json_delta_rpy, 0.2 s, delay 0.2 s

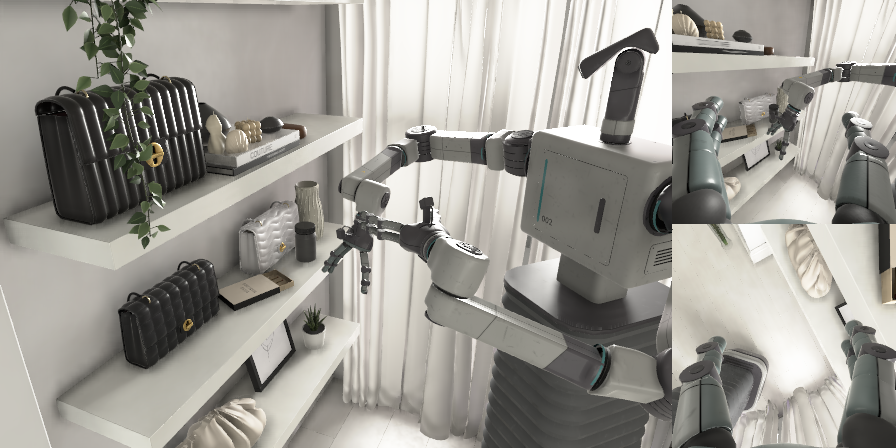R 530 -297 1066, 40 14 -91, 34 -94 1, 126, tips 0 -75 145, 12 74 147, -12 74 146. L 520 -28 1347, -4 -100 0, -100 4 0, 126, tips 0 75 145, 12 -74 147, -12 -74 147. Camera 970 807 1731, -32 -86 -39, -94 35 -1

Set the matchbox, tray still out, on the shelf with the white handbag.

{}
